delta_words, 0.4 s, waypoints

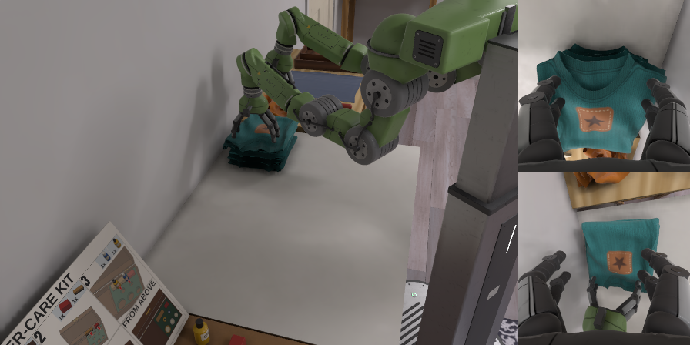R 3 711 1519, -30 95 6, 87 30 -39, 110, tips 18 -63 147, 18 63 147, -18 62 147, -18 -63 147. L -53 809 1391, 0 100 1, -95 -1 30, 125, tips 18 71 147, 18 -70 147, -18 -70 146, -18 71 147. Base. Camera 916, -3 57 82, 100 5 0

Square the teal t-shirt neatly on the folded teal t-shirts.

R right 0 open 1t500500500i500501500m500500500r500500500 L down 31 tipnear 1 close 1t500499500i500501500m500501500r500499500 B500500500
